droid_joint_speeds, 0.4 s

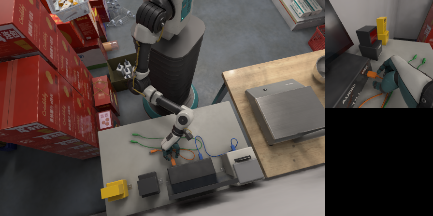R joints -3 29 96 -22 -91 143, 373 -548 899, 51 -38 -77, -60 -80 -1, 14, tips 15 26 124, 15 67 125, 7 43 73, -10 40 65, -21 39 59. Torso joints 408. Base. Camera 412 -649 1844, -23 29 -93, 82 58 -3

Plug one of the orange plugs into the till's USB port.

[-0.02, 0.00, 0.02, 0.00, -0.01, 0.01, 0.85, 0.000, 0.000, 0.000, 0.000, 0.000, 0.000, 0.000, 0.000, 0.000, 0.000, 0.000, 0.000, 0.000, 0.000, 0.000, 0.000, 0.000, 0.000, 0.000]
